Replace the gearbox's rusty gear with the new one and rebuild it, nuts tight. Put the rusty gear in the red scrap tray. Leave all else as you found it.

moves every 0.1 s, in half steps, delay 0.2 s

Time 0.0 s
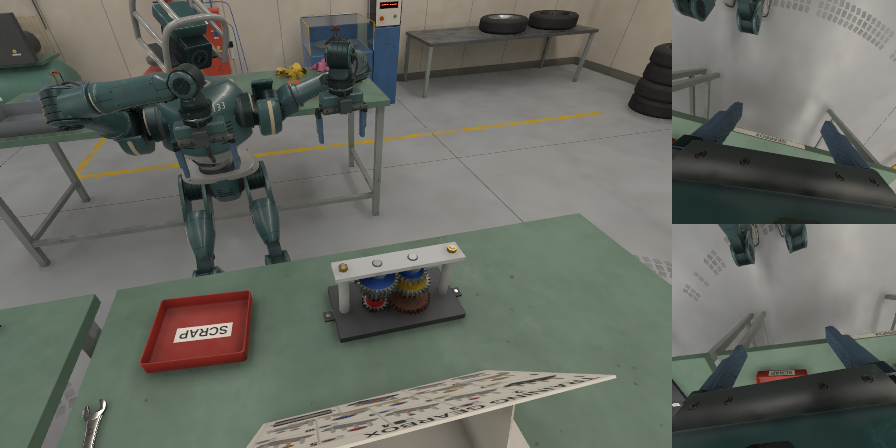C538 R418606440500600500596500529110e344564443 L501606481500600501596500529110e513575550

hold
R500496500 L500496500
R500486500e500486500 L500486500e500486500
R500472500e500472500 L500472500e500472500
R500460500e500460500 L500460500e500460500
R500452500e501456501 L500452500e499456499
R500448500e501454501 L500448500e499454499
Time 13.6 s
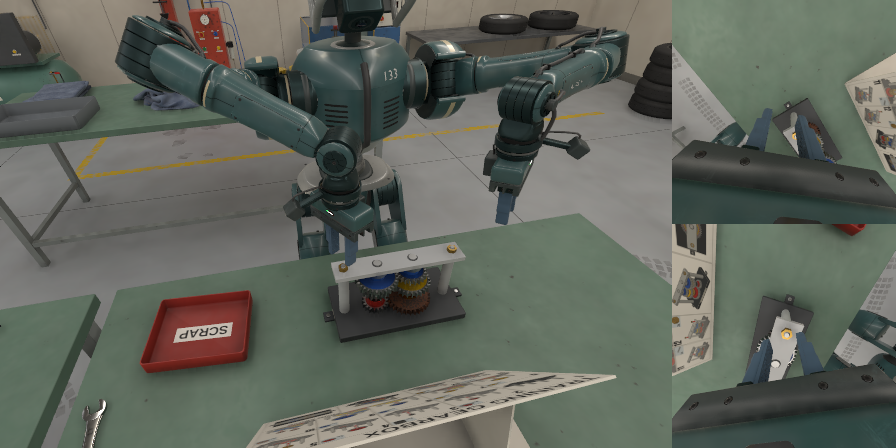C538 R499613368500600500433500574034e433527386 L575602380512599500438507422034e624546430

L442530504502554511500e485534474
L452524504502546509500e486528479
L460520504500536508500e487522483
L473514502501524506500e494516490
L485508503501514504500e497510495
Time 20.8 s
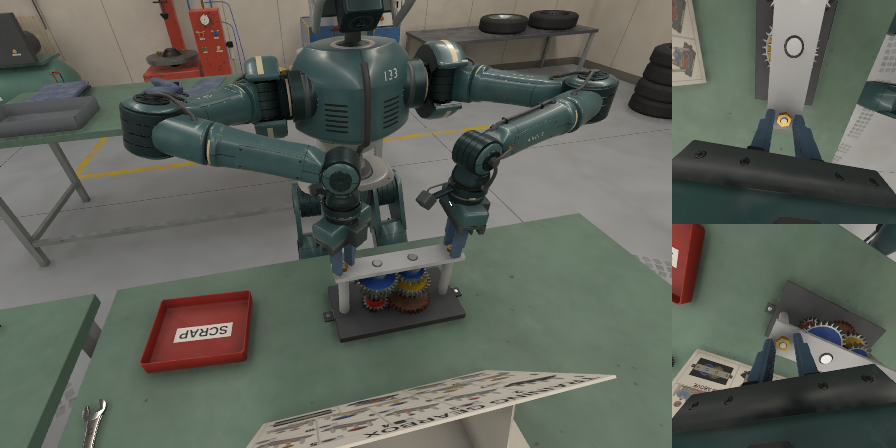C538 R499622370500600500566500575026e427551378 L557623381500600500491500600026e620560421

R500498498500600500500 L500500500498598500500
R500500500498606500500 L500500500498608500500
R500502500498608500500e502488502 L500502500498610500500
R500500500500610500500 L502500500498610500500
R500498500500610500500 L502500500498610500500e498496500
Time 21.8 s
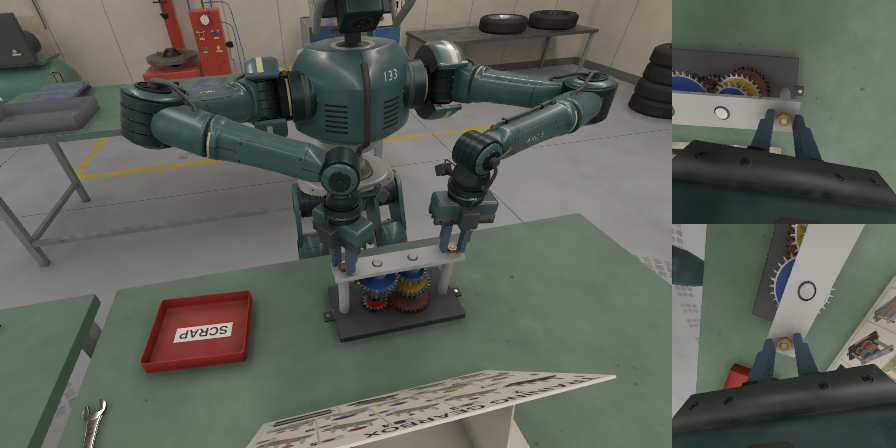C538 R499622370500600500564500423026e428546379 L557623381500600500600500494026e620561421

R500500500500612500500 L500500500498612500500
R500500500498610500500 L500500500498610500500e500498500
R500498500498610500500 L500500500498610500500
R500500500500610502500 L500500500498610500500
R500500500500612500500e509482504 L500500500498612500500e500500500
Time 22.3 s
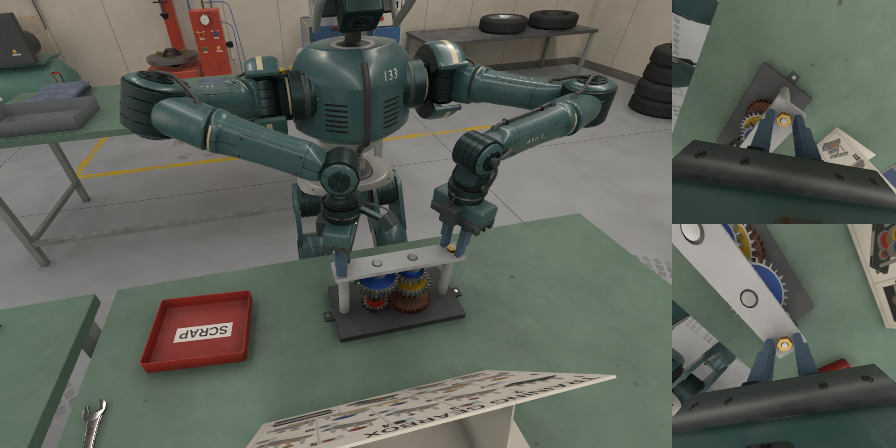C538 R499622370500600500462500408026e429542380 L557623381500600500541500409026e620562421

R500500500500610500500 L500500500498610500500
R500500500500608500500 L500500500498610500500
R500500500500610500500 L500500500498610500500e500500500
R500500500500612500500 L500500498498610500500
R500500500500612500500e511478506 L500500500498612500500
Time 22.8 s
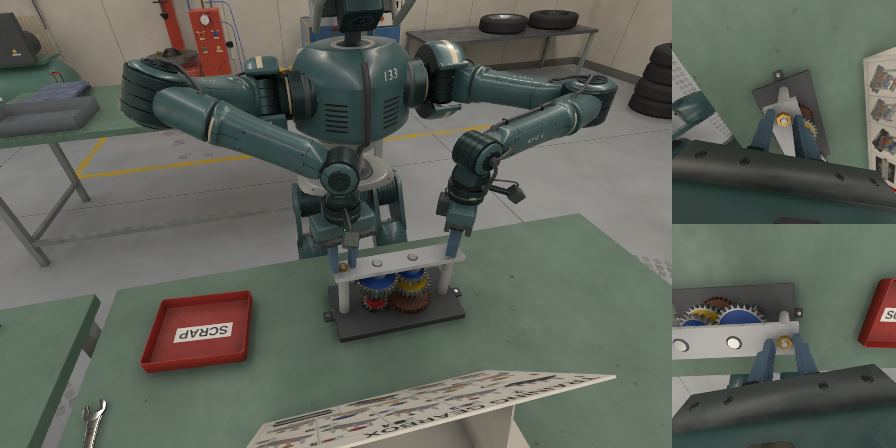C538 R499622370500600500404500472026e431539381 L557623381500600500454500411026e620562421

R500500500500610500500 L500500500498610500500
R500498500500612502500 L500500500498612500500e500498500
R500500500500608500500 L500500500498608500500
R500500500500588500500 L500500500498590500500
R500500500500568500500 L500500500500568500500
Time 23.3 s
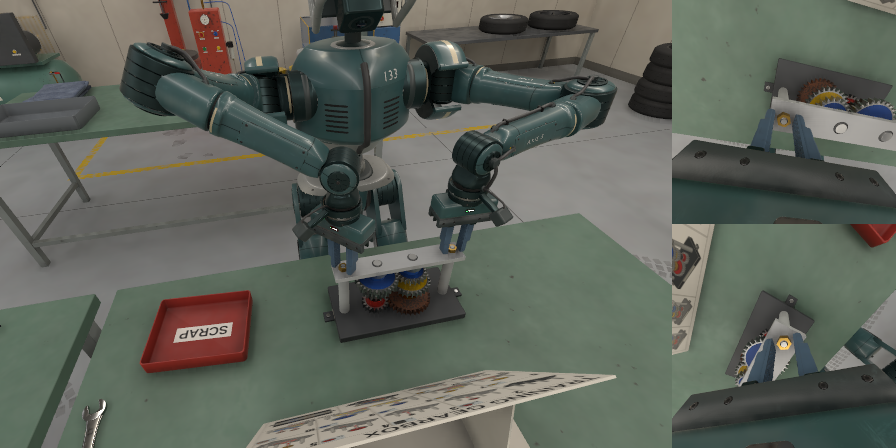C538 R499622370500600500426500567026e433534382 L557623381500600500400500491026e620563421

R500500500500538500500 L500500500500538500500
R500500500500514500500
L500500500
R500500500
R500500500500500500483 L500500500500500500483
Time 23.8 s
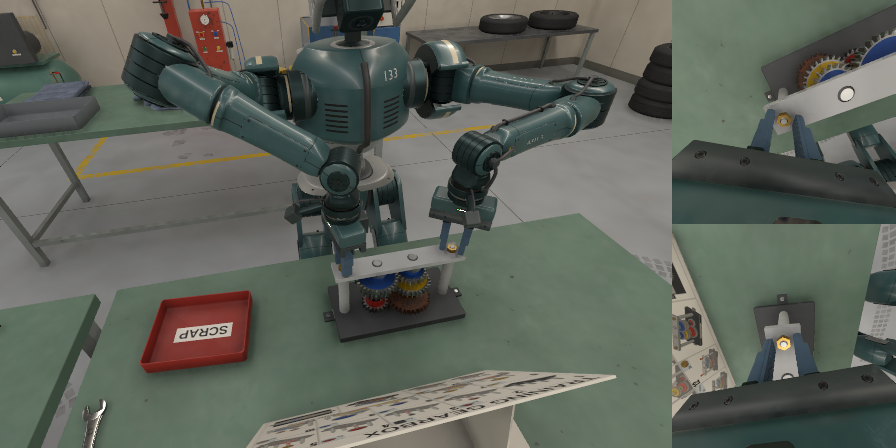C538 R499622370500600500468500595026e435532383 L557623381500600500409500541026e620563420

hold
L500500500
hold
R500500500500494500500 L500500500500496500500
R500500500500474500500 L500500500500476500500
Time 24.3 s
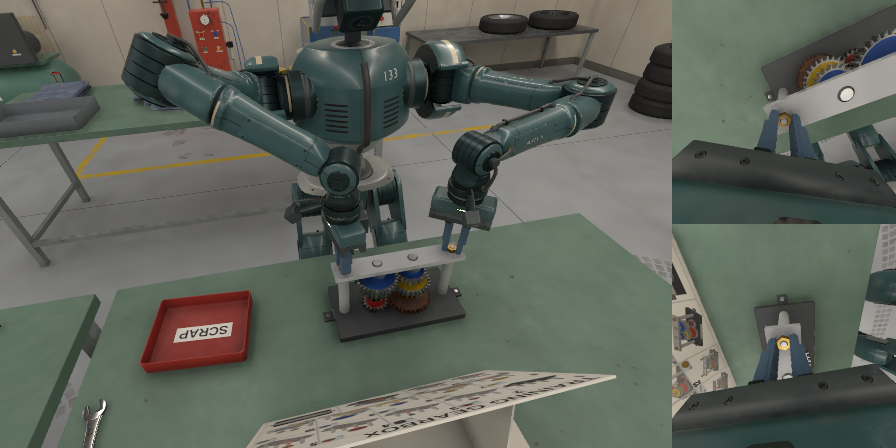C538 R499622370500600500468500595016e435532383 L557623381500600500409500541016e620563420

R500500500500450500500 L500500500500450500500e500496500
R500500500500422500500 L500500500502420500500
R500500500500402500500 L500500500502402500500
R500500500500392500500 L500500500502392500500e498494500
R500500500500390500500e490518498 L500500500502390500500
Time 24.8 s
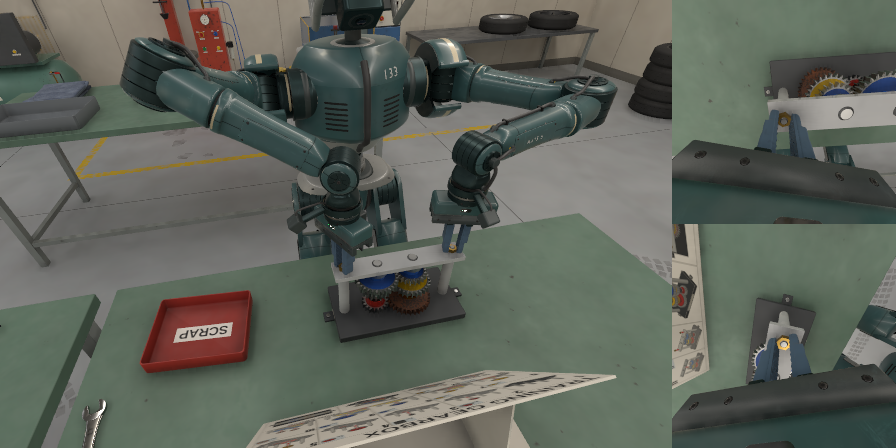C538 R499622370500600500424500565016e433534382 L557623381500600500401500490016e620563421

R500500500502388500500 L500500500502388500500
R500500500502390500500 L500500500502390500500
R502500500500390500500 L500500500502390500500
R502500500500390498500e497512497 L500500500502390500500
R502500500500390498500 L500500500502390500500
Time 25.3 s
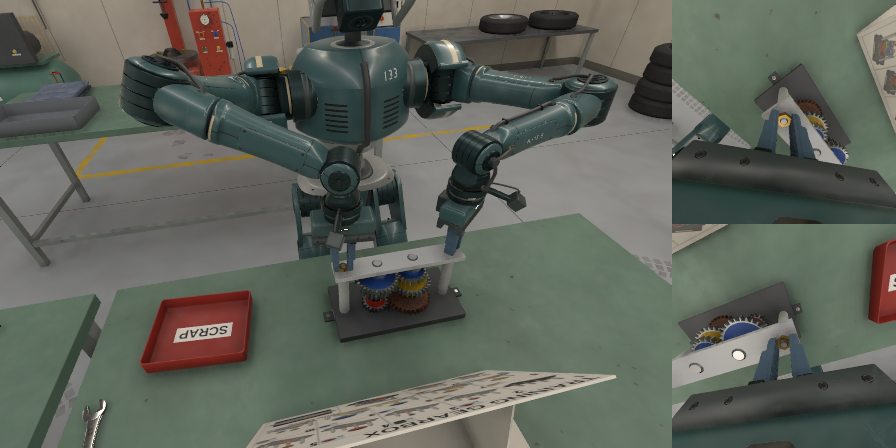C538 R499622370500600500402500482016e431539381 L557623381500600500446500416016e620562421

R502500500500388498500 L500500500502388500500e500494500
R502500500500390498500 L500500500502390500500
R502500500502390500500 L500500500502388500500
R502500500502390500500 L500500500502390502500
R502500500502388498500e496510499 L500500500502390502500e500496500
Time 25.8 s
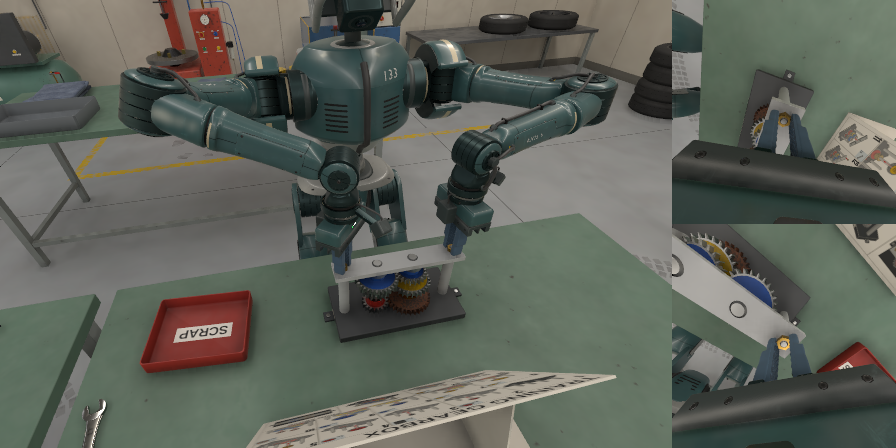C538 R499622370500600500471500404016e429543380 L557623381501600500550499414016e620562421

R502500500500390498500 L500500498502390500500
R502500500500390498500 L500500498504390501500
R503500503502390500500 L500500498502388500500e500494500
R503500503502388500500 L500500498502388500500
R502500502502390498500e500510498 L500500498500390500500
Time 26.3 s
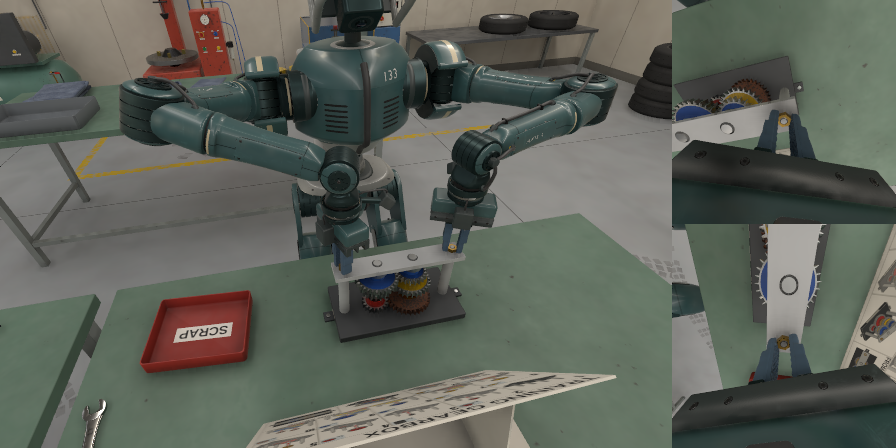C538 R499622369500600499557500418016e428546379 L557623382500600500599500486016e620561420

R502500502502388498500 L500500498500390500500
R502500502502388498500 L500500498500388500500
R502500502502390500500 L500500498502390500500
R502500502502388500500e500506498 L500500498502388500500e500494500
R502500502502392500500 L500500498502392500500
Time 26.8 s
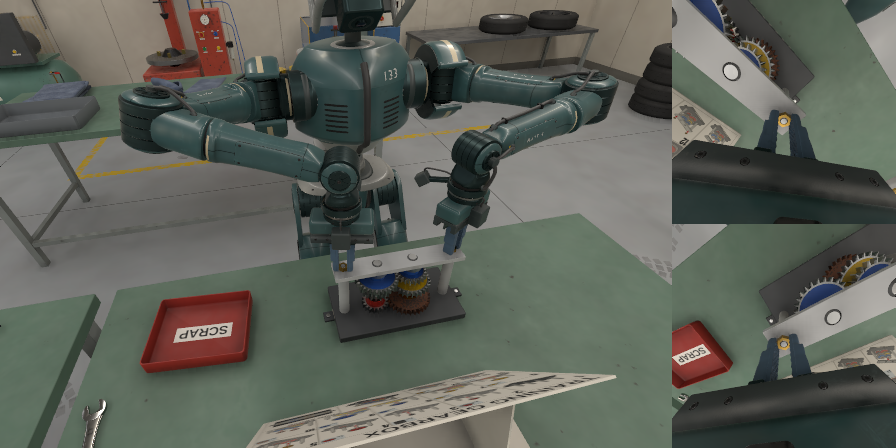C538 R499622369500600500599500514016e427549379 L557623381500600500558500581016e620561420

R502500502502410500500 L502500498500410500500
R502500502502430500510 L502500498500430500510
R502500502500462500500 L502500500500462500500
L500500500500486500500
hold
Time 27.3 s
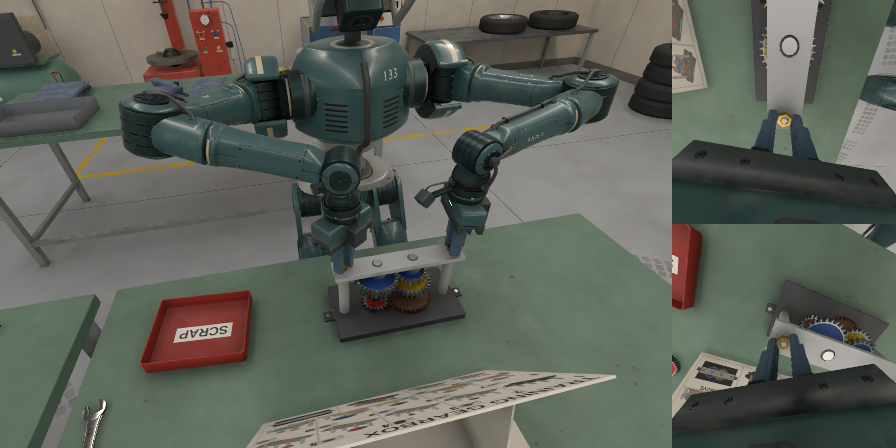C538 R499622370500600500567500574021e427551379 L557623381500600500492500600025e620560421

R498500500502504500500 L500500500500504500500
R498500500502524500500 L500500500500524500500
R500500500500550500500e502490502 L500500500500550500500e500496498
R500500500500578500500 L500500500500578500500
R500500500500598500500 L500500500498598500500
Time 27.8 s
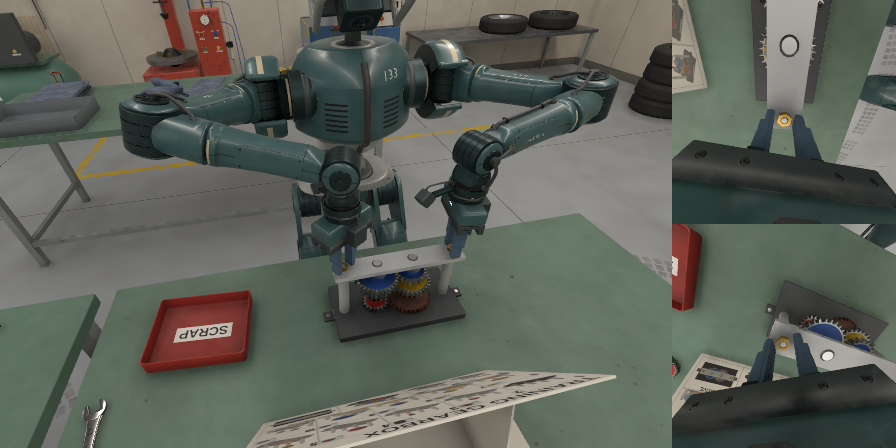C538 R499622370500600500574500567026e427551379 L557623381500600500502500600026e620560421

R500500500498608500500 L500500500498608500500
R500500500498612500500e503486503 L500500500498612500500e500498500
R500500500500612500500 L500500500498612500500
R500500500500610500500 L500500500498610500500
R500500500500610500500e506488501 L500500500500612500500
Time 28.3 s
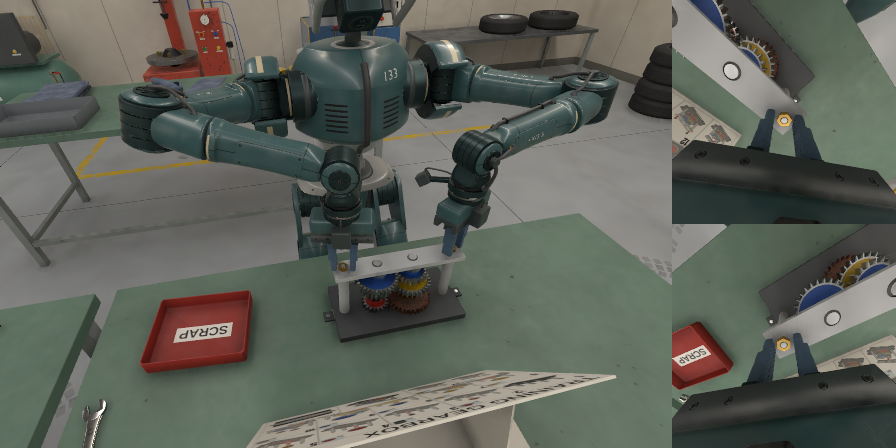C538 R499622370500600500599500483026e427548379 L557623381500600500580500561026e620561421

R500500500500612500500 L500500500500612500500
R500500500500612500500 L500500500498610500500e500498500
R500500500500610500500 L500500500498610500500
R500500500500610500500e503486503 L500500500498610500500
R500500500500610500500 L500500500498610500500
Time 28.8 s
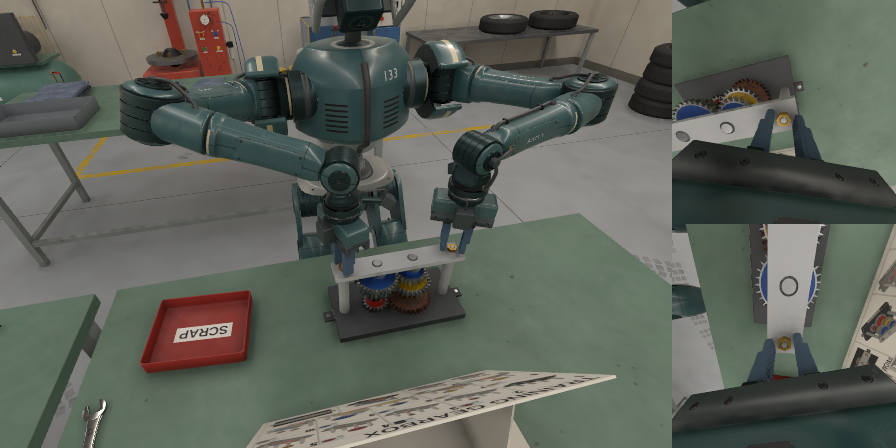C538 R499622370500600500539500408026e428546379 L557623381500600500594500466026e620561420

R500500500500610500500 L500500500498610500500e500498500
R500500500500610500500 L500500500498610500500
R500500500500610502500 L500500500498610500500
R500500500500610502500e507482504 L500500500500610500500
R500500500500612500500 L500500500500612500500
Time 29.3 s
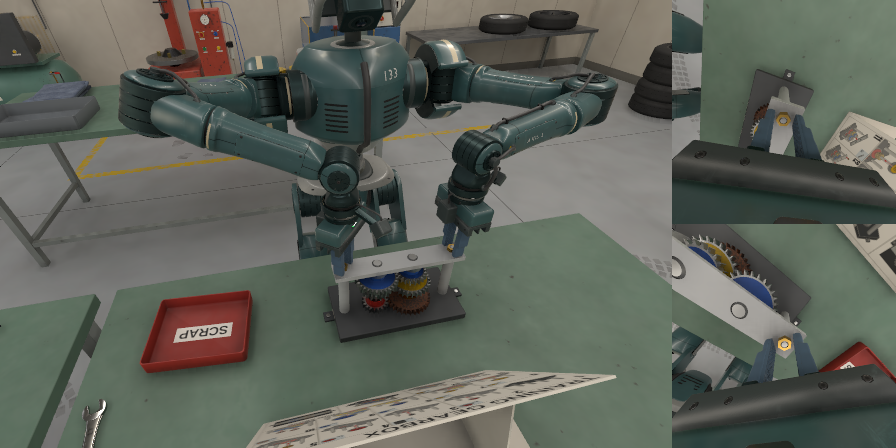C538 R499622370500600500436500423026e429542380 L557623381500600500513500401026e620562421

R500500500498610500500 L500500500498612500500e500498500
R500500500500610500500 L500500500498612500500
R502498500500612500500e511478505 L500500500498612500500
R500500500500612500500 L500500500498610502500
R500500500500612502500 L500500500498610502500
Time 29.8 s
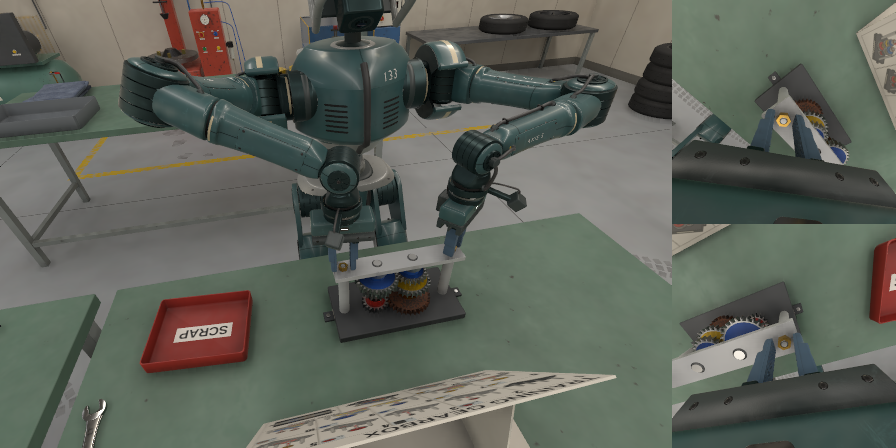C538 R499622370500600500400500502026e431539381 L557622381500600500430500429026e620562420

R500500502500610502500 L500500500498610500500e500498500
R500500500500606500500 L500500500498608500500
R500500500500592500500e511480506 L500500500498592500500
R500500500500568500500 L500500500498568500500
R500498498500538500500 L500500500500538500500
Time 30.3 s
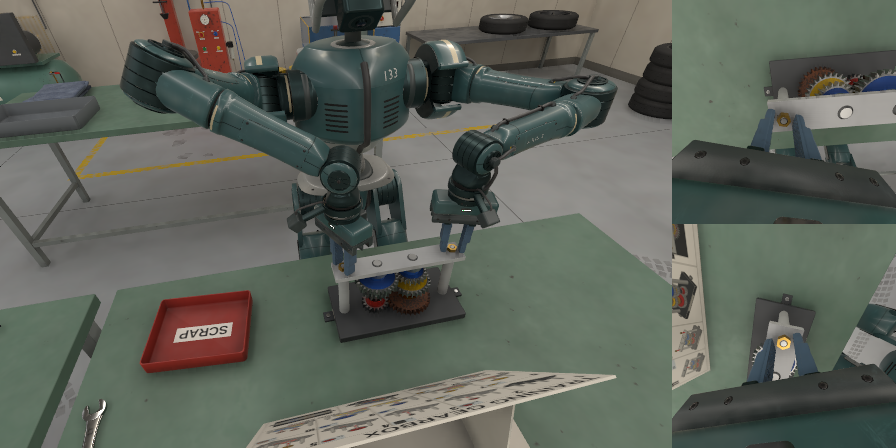C538 R499622370500600500452500588026e434533382 L557623381500600500403500525026e620563421

R498500500500514500500 L500500500500514500500
hold
hold
R502500500500498500483 L500500500500498500483
hold
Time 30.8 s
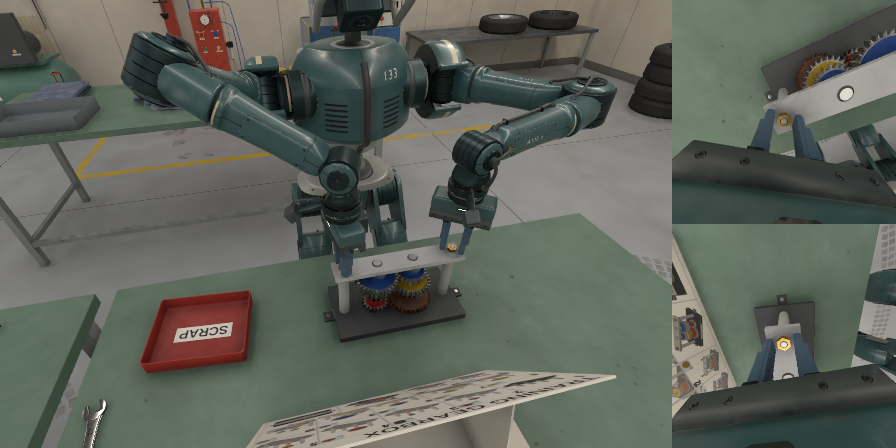C538 R499622370500600500468500595026e434531383 L557623381500600500409500542026e620563421

hold
hold
R500500500500496500500 L500500500500496500500
R500500500500476500500 L500500500500476500500
R500500500500450500500 L500500500502450500500e500496500
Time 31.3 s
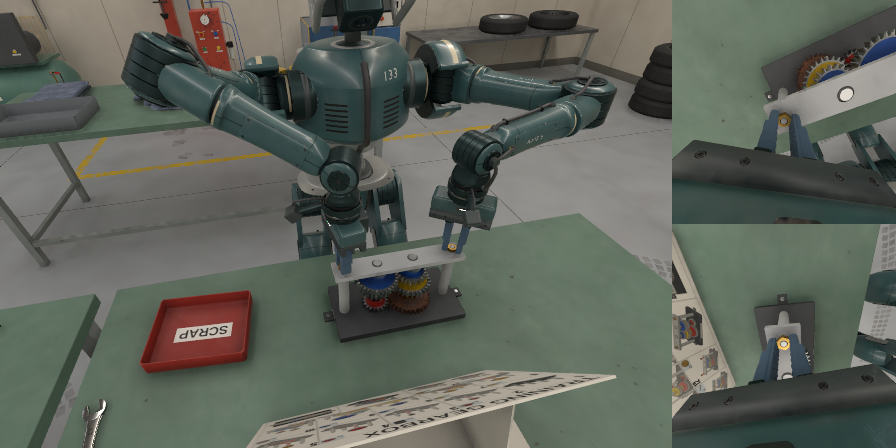C538 R499622370500600500466500594016e435532383 L557623381500600500408500540016e620563420

R500500500500422500500 L500500500502422500500
R500500500500402500500 L500500500502402500500
R500500500500392500500 L500500500502392500500e498494500
R500500500500390500500e491518496 L500500500502390500500
R500500500502390500500 L500500500502390500500
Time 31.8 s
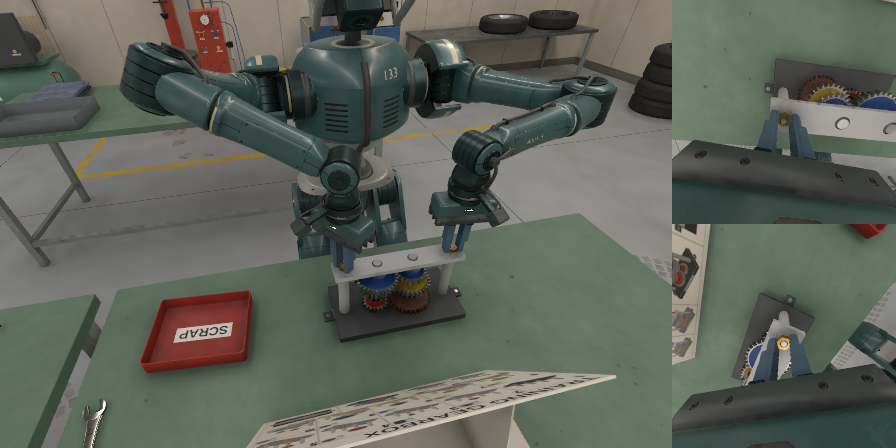C538 R499622370500600500418500558016e433535382 L557623381500600500402500480016e620563420

R500500500502388500500 L500500500502388500500
R500500500500390498500 L500500500502390500500
R502500500500390498500e492512498 L500500500502390500500
R502500500500390500500 L500500500502390500500
R502500500500388500500 L500500500502388500500
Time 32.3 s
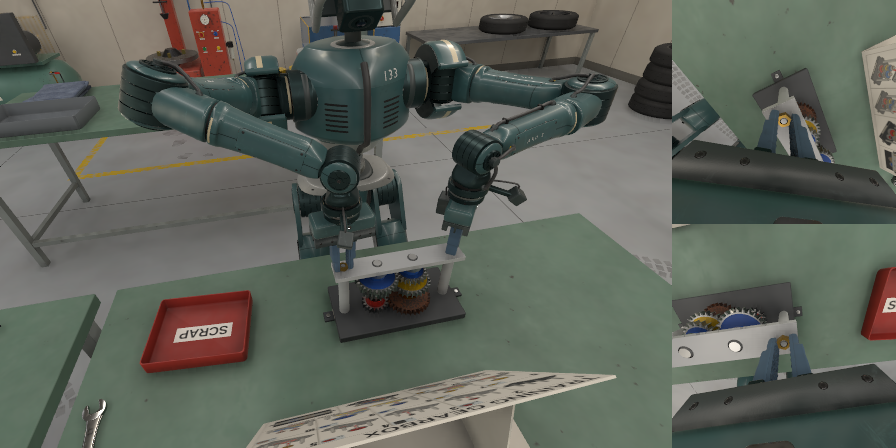C538 R499622370500600500407500463016e430540381 L557622381500600500463500407016e620562421

R502500500502390500500 L500500500502390500500e500496500
R502500500502390500500 L498500500502390500500
R502500500502388498500 L500500500502388500500
R504500501500388498500e496510499 L500500498502388502500e500496500
R504500501500390498500 L500500498502390502500
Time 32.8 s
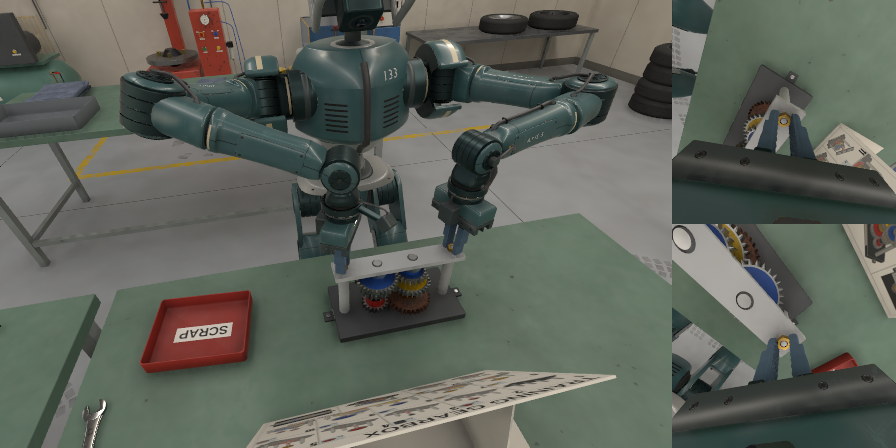C538 R499622370499600500481500402016e429543380 L557622382501600500559500419016e620562421

R504500501502388498500 L500500498502388500500
R503500503502390498500 L500500498502390500500
R503500503502388498500e498508498 L500500498502388500500e498494502
R503500503502388500500 L500500498502388500500
R503500503502388500500 L500500498502388500500
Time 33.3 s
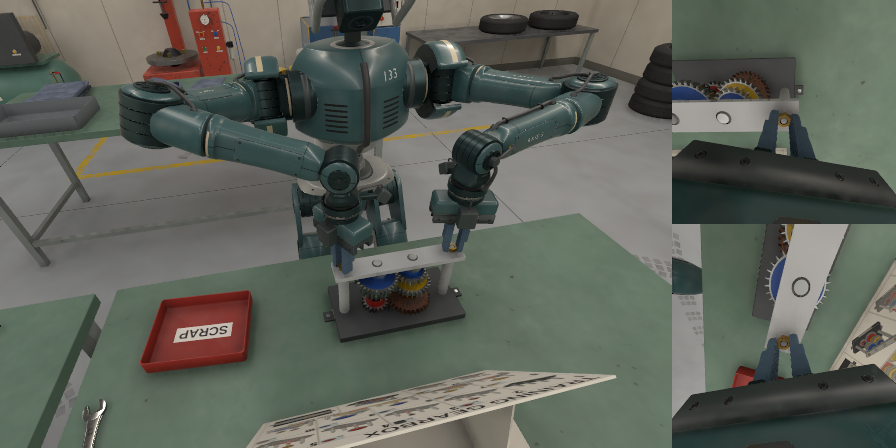C538 R499622369500600500579500438016e427547379 L557622382500600500599500515016e620561421

R502500502502390498500 L500500498500390500500
R502500502502390498500e498508500 L500500498500390500500e500494500
R502500502502390500500 L500500498502390500500
R502500502500392500500 L502500498502392500500
R502500502502410500500 L502500498502408500500
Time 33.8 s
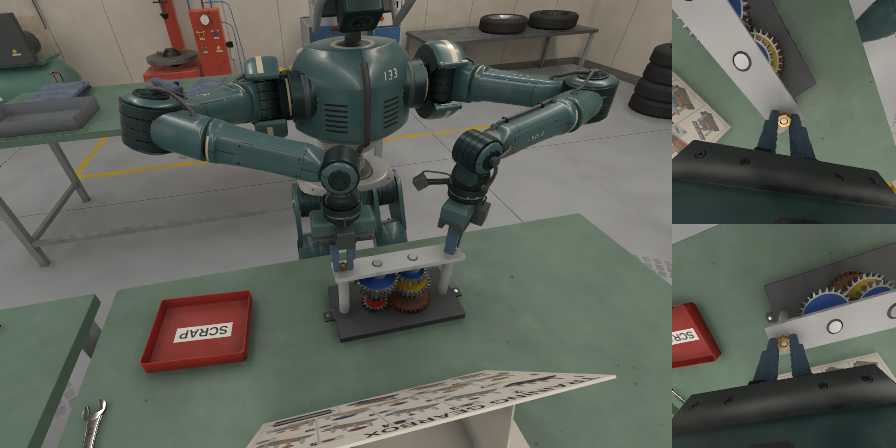C538 R499622369500600500597500523016e427549379 L557622381500600500549500587016e620560421

R502500502502432500510 L502500498500432500510
R502500502500462500500e500498500 L502500498500462498500
R500500502500486500500
L500500502500498500500
R498502500500504500500 L500500502500504500500
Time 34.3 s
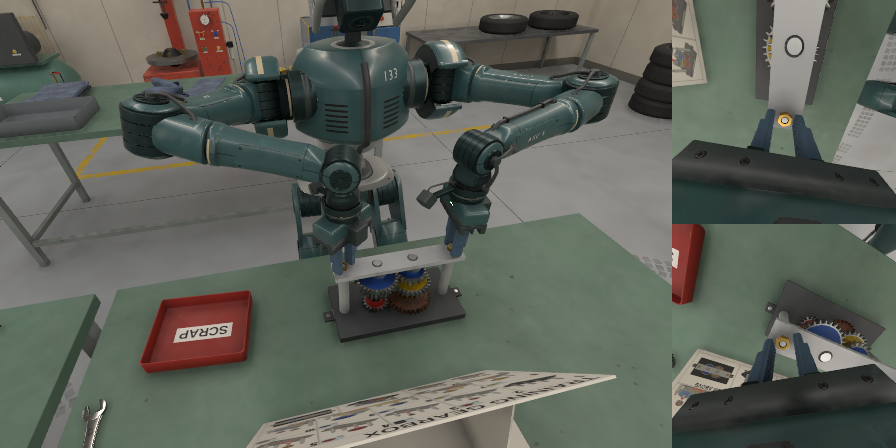C538 R500622370500600500566500575026e427551379 L557622381500600500490500600026e620560421

R500500500500524500500 L500500500500524500500e500496500
R500500500500550500500 L500500500500550500500
R500500500500580500500 L500500500498580500500
R500500500500600500500e502490502 L500500500498600500500e500500500
R500500500500606500500 L500500500498608500500
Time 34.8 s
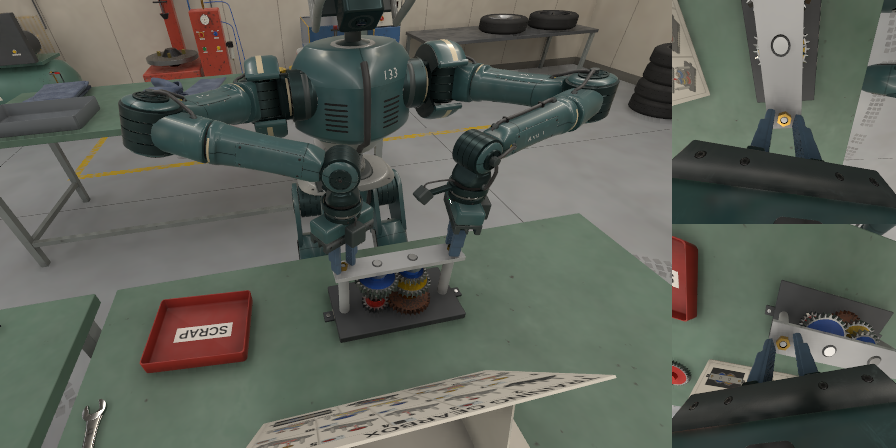C538 R499622370500600500582500557026e427550379 L557622381500600500515500599026e620560421

R500500500500610500500 L500500500500610500500
R500500500500610500500e504490501 L500500500500610500500
R500500500500610500500 L500500500498608500500
R500500500498612500500 L500500500498610500500e500498500
R500500500500610500500 L500500500498610500500
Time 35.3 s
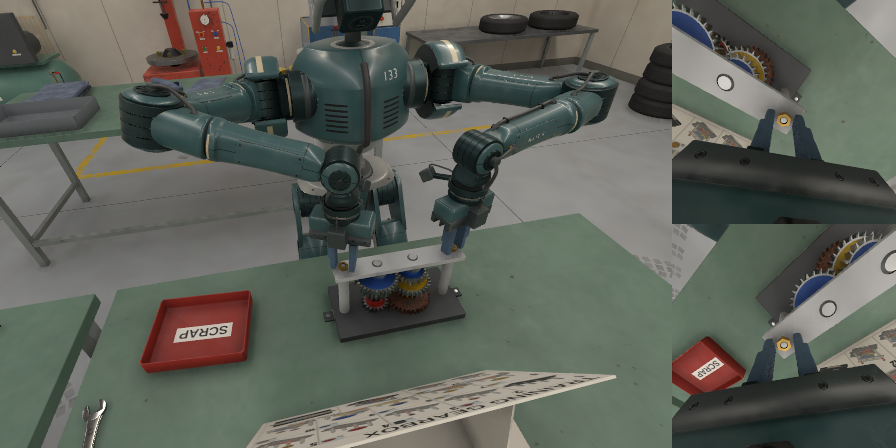C538 R499622370500600500593500464026e427548379 L557622381500600500590500543026e620561421

R500500500500610500500e503486503 L498500500498610500500
R500500500500610500500 L500500500498610500500
R502500500500610500500 L500500500500612500500e500496500
R500500500500610500500 L500500500500610500500
R500500500500612502500e508484502 L500500500498612500500
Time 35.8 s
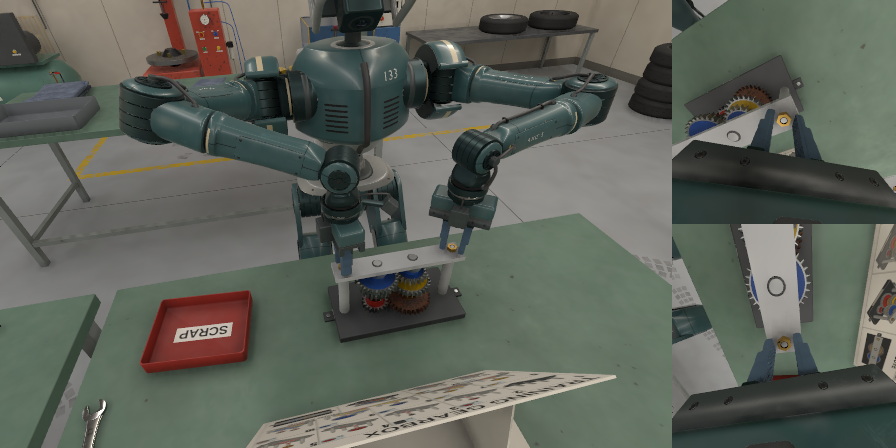C538 R499622370500600500510500401026e428545380 L557622381500600500580500440026e620561421

R500498500500610502500 L500500500498610500500
R500498500498610500500 L500500500498612500500
R500500500498612500500e505484503 L500500500498612500500
R498502500500612500500 L500500500498610500500
R500500500500610500500e509482504 L500500500498610500500e500498500
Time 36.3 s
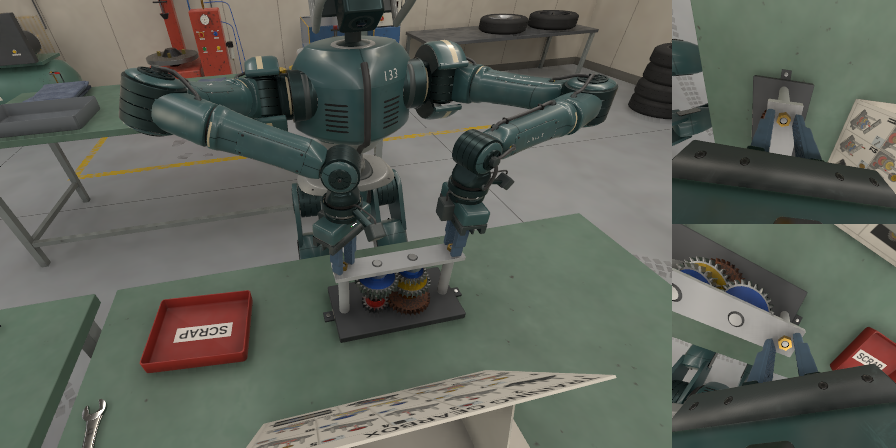C538 R499622370500600500422500438026e429541380 L557622381500600500492500400026e620562420

R500500500500608500500 L500500500500610500500
R500498500500612500500 L500500500498612500500
R500500500500610500500e511480505 L500500500498610500500e502500500
R500500500500610500500 L500500500498610500500
R500500500500612500500 L500500500498612500500
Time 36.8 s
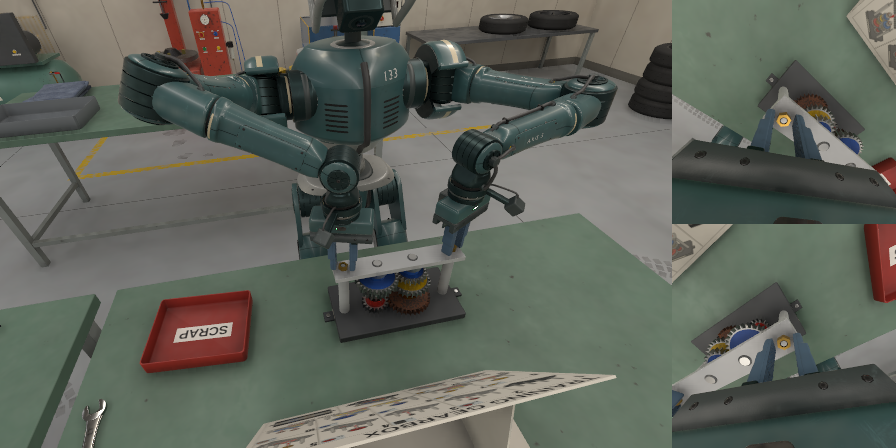C538 R499622370500600500403500522026e431538381 L557622381500600500417500444026e620562420

R500500500500608502500 L500500500500608500500
R500500500500590502500 L500500500500590500500e500498500
R500500500500568500500 L500500500498568502500
R500500500500538500500e505488505 L500500500498538502500
L500498500500514500500
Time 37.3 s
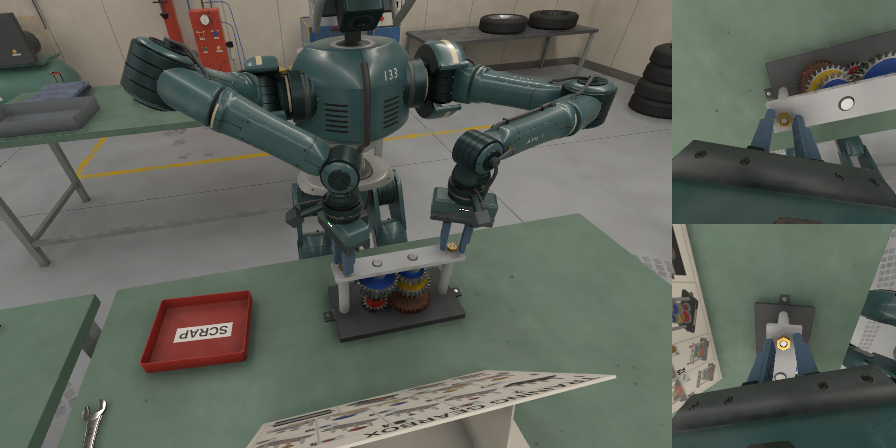C538 R499622370500600500457500590026e434533382 L557622381500600500405500531026e620563420

R500500500500502500500 L500500500
hold
R500500500500500500483 L500500500500500500483
hold
hold
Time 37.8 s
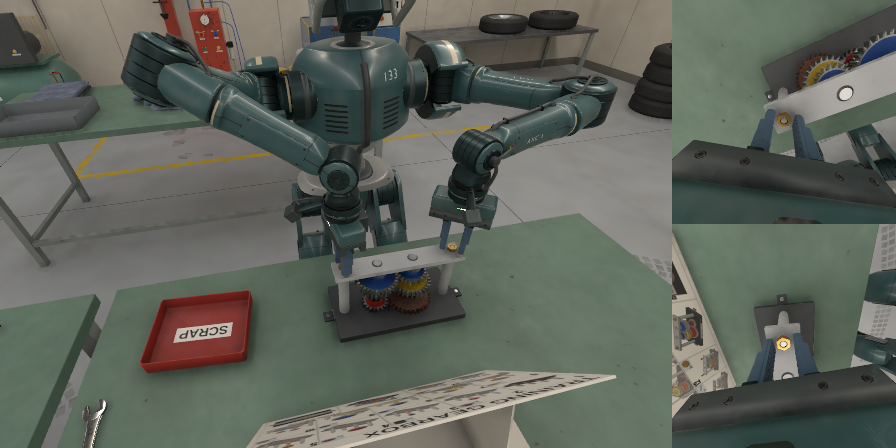C538 R499622370500600500468500595026e434532383 L557622381500600500409500541026e620563421

hold
R500500500500496500500 L500500500500496500500
R500500500500474500500 L500500500500474500500
R500500500500450500500 L500500500500450500500
R500500500500422500500 L500500500502422500500e500494500
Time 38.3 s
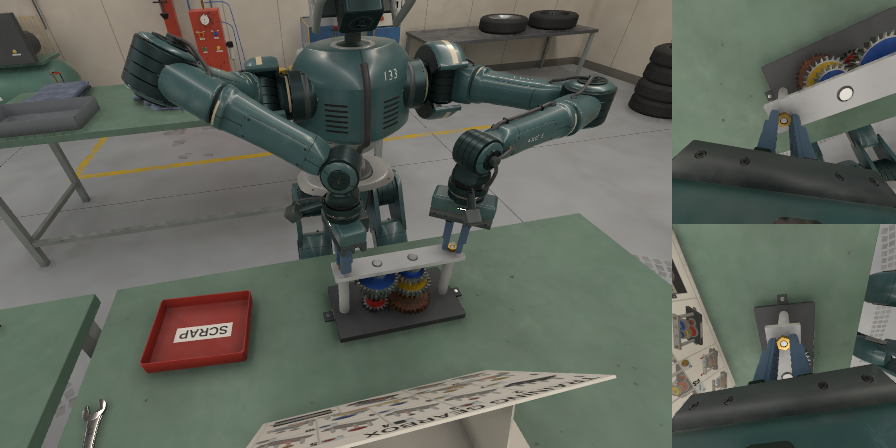C538 R499622370500600500465500594016e435532383 L557622381500600500408500539016e620563421

R500500500500402500500 L500500500502402500500
R500500500500392500500 L500500500502392500500
R500500500502390500500 L500500500502390500500
R500500500502390500500 L500500500502390500500e500498500
R500500500500390498500 L500500500502388500500
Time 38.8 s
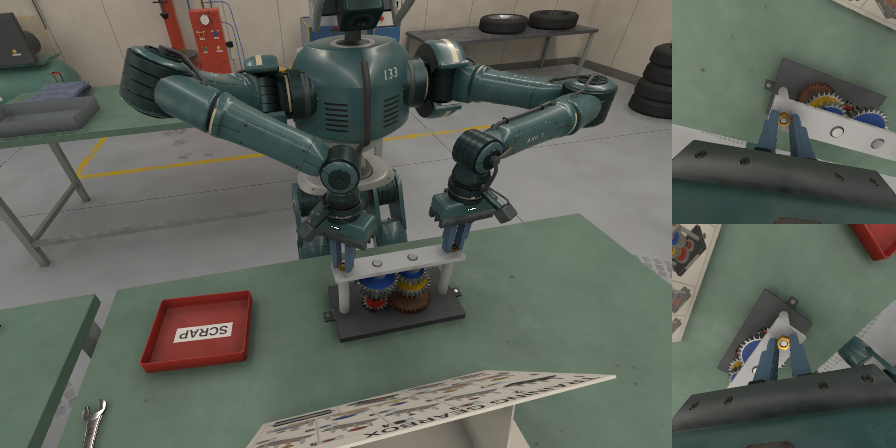C538 R499622370500600499409500541016e432535381 L557622381500600500408500461016e620562421

R500500500500388498500 L500500500502388500500
R502500500500390500500 L500500500502390500500e500498500
R502500500500388500500 L500500500502390500500
R502500500502390500500e496510499 L500500500502390500500e500494500
R502500500502390500500 L500500500502390500500
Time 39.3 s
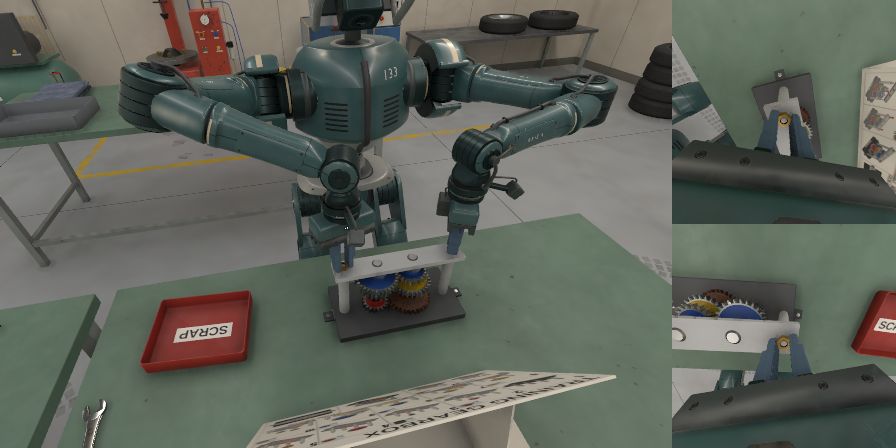C538 R499622370500600499422500437016e429541380 L557622381500600500493500400016e620562421

R502500500502388500500 L500500500502388500500
R502500500500390498500 L500500500502390502500e498494500
R504500501500390498500 L500500500502390502500
R504500501502390498500e500508498 L500500500502390502500
R504500501502390498500 L500500500504390501500
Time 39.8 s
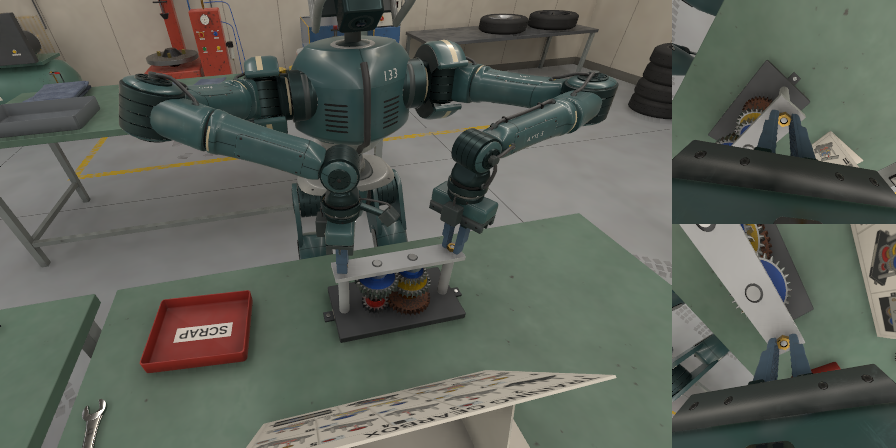C538 R499621370500600499501499400016e428544380 L557622381500600499574499433016e620561421

R503500503500388498500 L500500498504388501500
R503500503500390500500 L500500498502390500500e500496500
R503500503502390500500 L500500498500390500500
R503500503502388500500e498508498 L500500498500390500500
R502500502502388498500 L500500498502388500500
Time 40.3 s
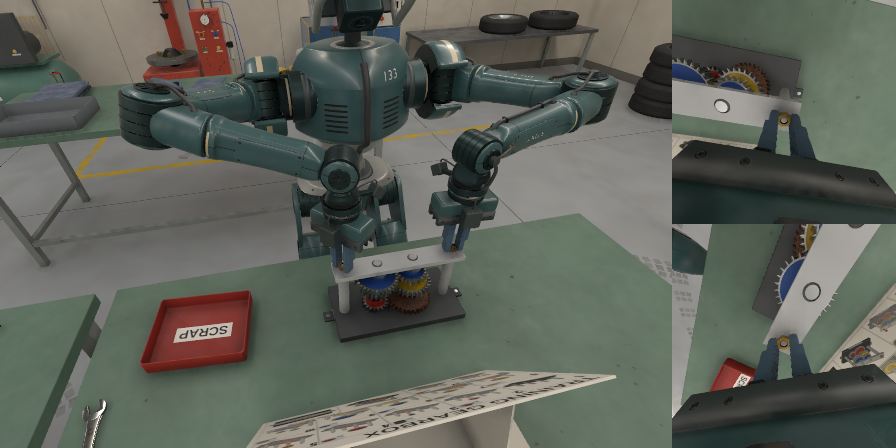C538 R499621369500600499584500446016e427547379 L557622381500600500597500525016e620561420

R502500502502390498500 L500500498502390500500
R502500502502388500500e498506500 L500500498500388500500e502494500
R502500502502392500500 L500500498500392500500
R502500502502410500500 L500500500500410500500
R502500502502430500510 L500500500500430500510
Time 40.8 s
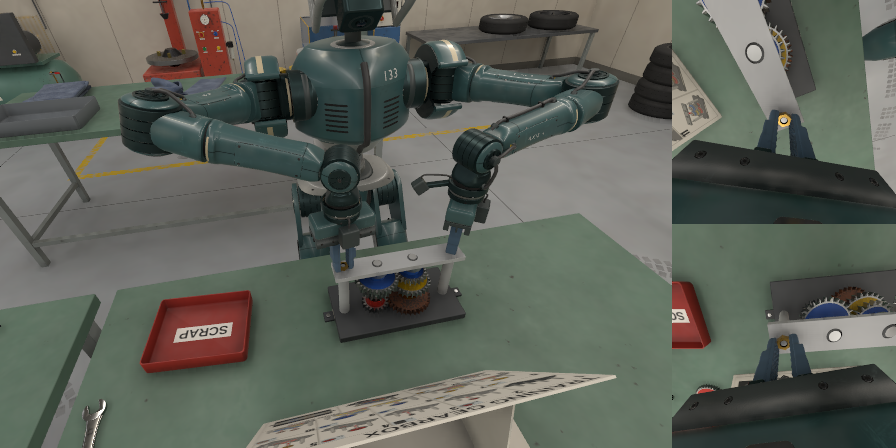C538 R499621369500600499591500542016e427550379 L557622381500600500531500595016e620560420

R502500502500460500500 L500500500500460500500
hold
hold
R500500500502504500500 L500500500500504500500
R500500500502526500500 L500500500500524500500
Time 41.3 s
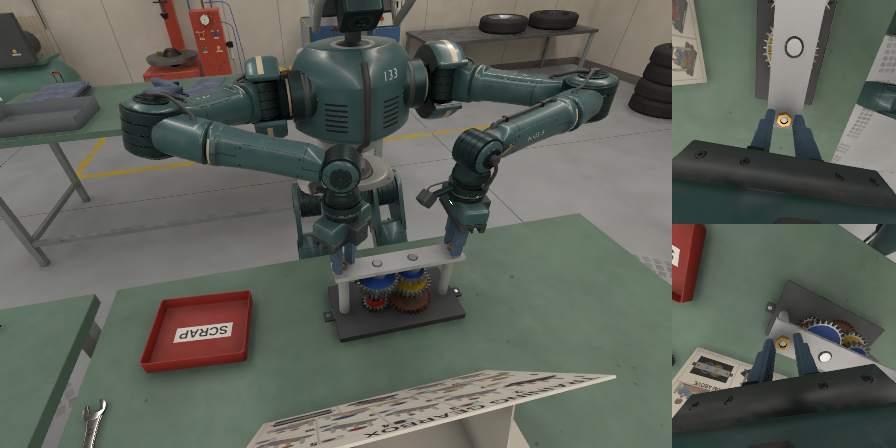C538 R500621370500600499565500576026e427551379 L557622381500600500490500599026e620560421

R500500500500550500500e502492502 L500500500500550500500e502496498
R500500500498578500500 L502500500500580500500
R500500500500598500500 L500500500498600500500
R498500500500610500500e502490502 L500500500498608500500e500502498
R498500500500612500500 L500502500498610500500
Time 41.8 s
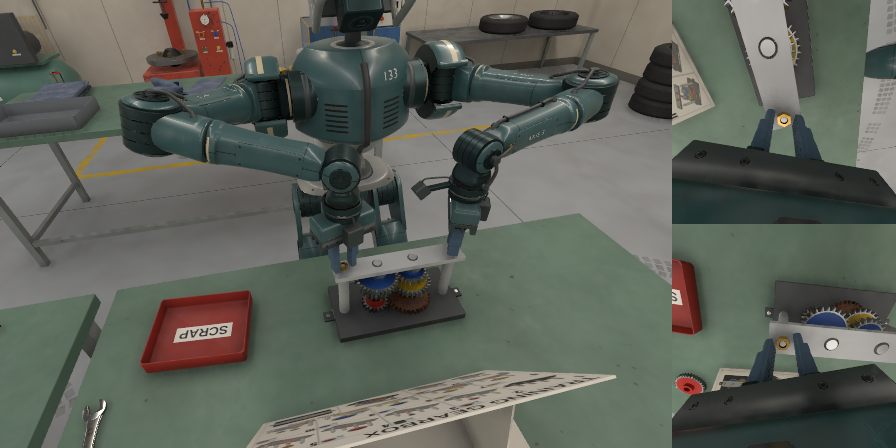C538 R499621370500600500591500542026e427550379 L557622381500600500532500595026e620560421

R500500500500610500500 L500500500498610500500
R500500500500610500500e504488501 L500500500498612500500e498500502
R500500500500612500500 L500500500498612500500
R500500500500610500500 L500500500500610500500
R500500500500612500500e508488502 L500500500500612500500
